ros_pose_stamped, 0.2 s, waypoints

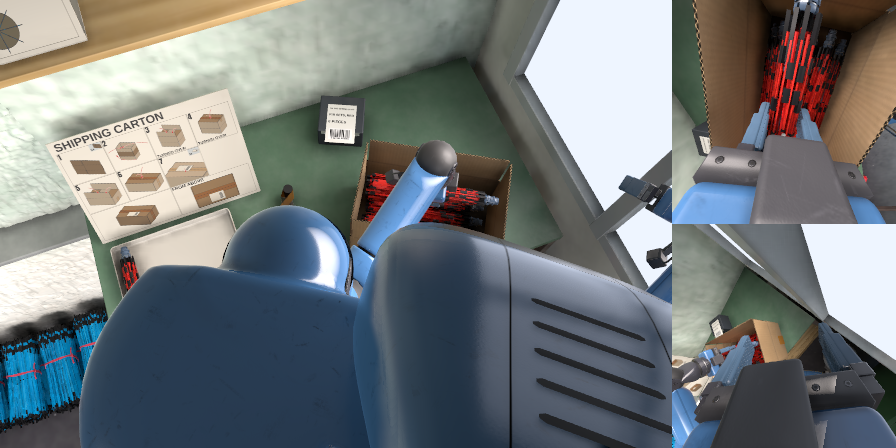R 594 -210 446, 53 34 -78, 12 -94 -33, 94. L 534 149 213, 21 -6 -98, -93 -31 -18, 41. Base. Camera -58 82 1416, 32 17 -93, 47 -88 0
right_pose: {position: {x: 0.5939, y: -0.2099, z: 0.4464}, orientation: {x: -0.942, y: -0.011, z: -0.285, w: 0.177}}
right_gripper: {position: 0.0939}
left_pose: {position: {x: 0.5343, y: 0.1495, z: 0.2131}, orientation: {x: -0.802, y: 0.587, z: -0.102, w: 0.038}}
left_gripper: {position: 0.0408}
base: {forward: 0.0000, left: 0.0000, turn_left: 0.000}

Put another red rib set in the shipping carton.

right_pose: {position: {x: 0.5938, y: -0.2091, z: 0.4466}, orientation: {x: -0.942, y: -0.011, z: -0.285, w: 0.177}}
left_pose: {position: {x: 0.5339, y: 0.1502, z: 0.1669}, orientation: {x: -0.806, y: 0.586, z: -0.083, w: 0.008}}
left_gripper: {position: 0.0312}
base: {forward: 0.0001, left: 0.0000, turn_left: 0.000}
